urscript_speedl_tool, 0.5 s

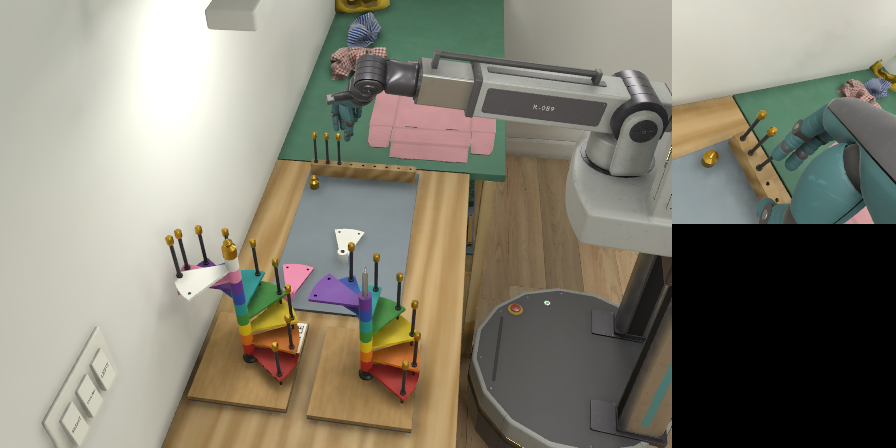R -20 934 1379, -6 100 -5, -34 3 94, 36, tips 15 22 122, 24 73 123, 6 73 123, -9 31 79, -18 32 70. Base. Camera 1966, -3 67 74, 100 4 0

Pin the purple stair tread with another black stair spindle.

speedl(in_tool([-0.034, 0.157, 0.076, 0.01, -0.12, 0.20]), a=5)
rq_move(157)
set_thumb([0.000, 0.000, 0.000])
set_index([0.000, 0.000, 0.000])
set_middle([0.000, 0.000, 0.000])
set_ring([0.000, 0.000, 0.000])
set_little([0.000, 0.000, 0.000])
set_base([0.000, 0.000, 0.000])
